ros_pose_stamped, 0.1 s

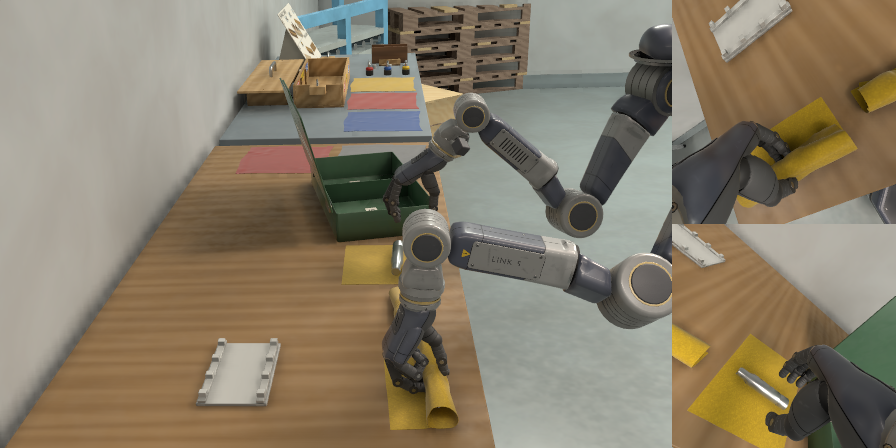R 575 -116 952, -1 0 -100, 100 0 -1, 50, tips 15 14 124, 21 79 126, 4 79 125, -12 80 122, -28 81 109. L 561 345 874, -53 -7 -85, -84 -11 53, 22, tips 15 -29 125, 24 -66 126, 6 -67 125, -10 -43 56, -22 -42 51. Base. Camera 621 1350 1542, 7 -92 -38, -100 -6 -4
right_pose: {position: {x: 0.5752, y: -0.1158, z: 0.9517}, orientation: {x: -0.708, y: -0.707, z: 0.002, w: 0.002}}
right_gripper: {position: 0.0499}
right_thumb: {thumb_x: 0.0153, thumb_y: 0.0145, thumb_z: 0.1243}
right_index: {index_x: 0.0212, index_y: 0.0793, index_z: 0.1258}
right_middle: {middle_x: 0.0039, middle_y: 0.0793, middle_z: 0.1254}
right_ring: {ring_x: -0.0121, ring_y: 0.0795, ring_z: 0.1217}
right_little: {little_x: -0.0278, little_y: 0.0814, little_z: 0.1094}
left_pose: {position: {x: 0.5608, y: 0.3453, z: 0.8743}, orientation: {x: 0.722, y: -0.635, z: -0.180, w: 0.210}}
left_gripper: {position: 0.0220}
left_thumb: {thumb_x: 0.0151, thumb_y: -0.0294, thumb_z: 0.1249}
left_index: {index_x: 0.0241, index_y: -0.0659, index_z: 0.1260}
left_middle: {middle_x: 0.0061, middle_y: -0.0669, middle_z: 0.1254}
left_ring: {ring_x: -0.0097, ring_y: -0.0428, ring_z: 0.0560}
left_little: {little_x: -0.0218, little_y: -0.0417, little_z: 0.0510}
base: {forward: 0.0000, left: 0.0000, turn_left: 0.000}

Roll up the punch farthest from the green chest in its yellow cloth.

right_pose: {position: {x: 0.5751, y: -0.1159, z: 0.9517}, orientation: {x: -0.708, y: -0.707, z: 0.001, w: 0.002}}
right_gripper: {position: 0.0500}
right_thumb: {thumb_x: 0.0154, thumb_y: 0.0148, thumb_z: 0.1243}
right_index: {index_x: 0.0211, index_y: 0.0794, index_z: 0.1257}
right_middle: {middle_x: 0.0040, middle_y: 0.0789, middle_z: 0.1254}
right_ring: {ring_x: -0.0121, ring_y: 0.0797, ring_z: 0.1217}
right_little: {little_x: -0.0269, little_y: 0.0814, little_z: 0.1092}
left_pose: {position: {x: 0.5646, y: 0.3457, z: 0.8731}, orientation: {x: 0.722, y: -0.635, z: -0.180, w: 0.209}}
left_gripper: {position: 0.0072}
left_thumb: {thumb_x: 0.0188, thumb_y: -0.0666, thumb_z: 0.1084}
left_index: {index_x: 0.0208, index_y: -0.0457, index_z: 0.1189}
left_middle: {middle_x: 0.0053, middle_y: -0.0492, middle_z: 0.1175}
left_ring: {ring_x: -0.0098, ring_y: -0.0430, ring_z: 0.0558}
left_little: {little_x: -0.0215, little_y: -0.0417, little_z: 0.0510}
base: {forward: 0.0001, left: 0.0000, turn_left: 0.000}
